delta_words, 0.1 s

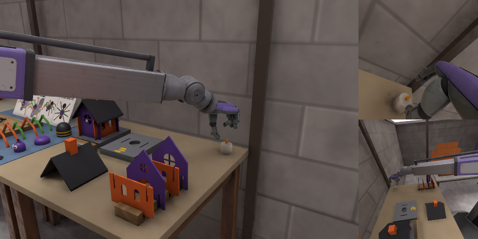R 151 326 887, 23 96 18, 77 -29 57, 59, tips 15 11 122, 23 85 123, 6 85 123, -9 32 78, -18 32 70. Base. Camera 1192, 0 31 95, 100 1 0

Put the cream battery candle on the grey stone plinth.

R right 4 down 27 away 2 tipaway 0 close 5t500500500i500495500m500495500r500500499l501500500 B500500500
